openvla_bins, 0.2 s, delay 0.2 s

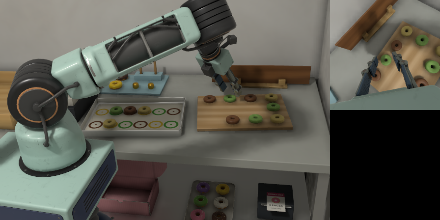R 219 -74 1342, 43 55 72, 69 31 -65, 52. Camera 664, -8 -87 -49

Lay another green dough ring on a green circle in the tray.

129 134 131 128 128 128 97
